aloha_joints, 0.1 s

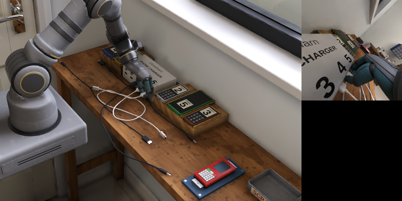R joints 10 42 34 109 110 -76 -28, 449 0 835, 4 -14 -99, 6 -99 14, 10, tips 12 28 104, 17 50 105, 3 51 104. Torso joints 530. Base. Camera -267 -941 1689, 50 63 -60, 81 -59 5
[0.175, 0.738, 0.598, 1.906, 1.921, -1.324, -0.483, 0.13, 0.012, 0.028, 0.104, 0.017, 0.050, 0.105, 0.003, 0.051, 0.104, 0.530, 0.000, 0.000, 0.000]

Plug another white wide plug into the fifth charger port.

[0.165, 0.766, 0.593, 1.853, 1.956, -1.360, -0.471, 0.00, 0.021, 0.070, 0.076, 0.016, 0.021, 0.089, 0.004, 0.035, 0.096, 0.530, 0.000, 0.000, 0.000]
